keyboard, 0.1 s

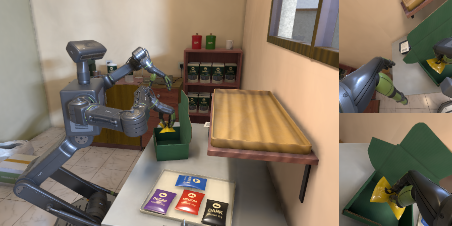R -3 500 1217, 15 99 4, 98 -15 13, 6, tips 15 28 125, 23 49 125, 4 50 127, -12 46 121, -27 49 109. L -60 354 1392, 0 100 0, -99 0 -11, 96, tips 15 12 123, 21 -106 124, 4 -106 125, -13 -107 122, -28 -104 102. Base. Camera 636, 0 34 94, 100 0 0

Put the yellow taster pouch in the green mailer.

R> f6 x6
